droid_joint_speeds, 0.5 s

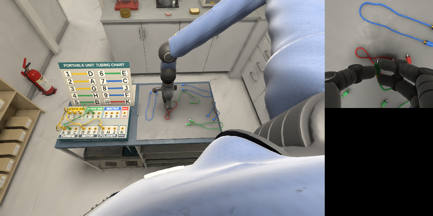R joints 95 45 -133 117 -53 -13 173, 586 -288 98, -2 0 -100, 96 -28 -1, 3, tips 0 -16 159, 15 10 161, -15 9 161. Torso joints 919. Base. Head -25 58. Camera 122 -35 900, 47 -22 -85, -43 -90 0

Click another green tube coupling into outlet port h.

[-0.53, 0.10, 0.70, -0.12, -0.42, -0.17, 0.04, 1.00, 0.000, 0.000, 0.000, 0.000, 0.000, 0.000, 0.000, 0.000, 0.000, -0.005, 0.000, 0.000, 0.002, 0.00, 0.00]
